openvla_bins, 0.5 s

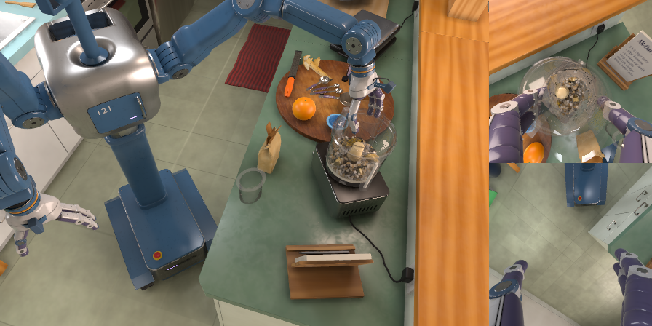R -409 159 773, 0 58 81, 88 -38 28, 126, tips 0 -75 146, 12 74 147, -12 74 147. L 340 -124 988, 26 74 62, -71 58 -39, 70, tips 0 49 145, 12 -37 147, -12 -38 147. Camera 1101, 0 -58 -81

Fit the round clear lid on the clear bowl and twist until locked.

128 128 128 128 128 128 255 128 128 128 128 128 128 128 128 128 128 127 129 128 136 139 111 128 128 128 128 128 128 128 128 128
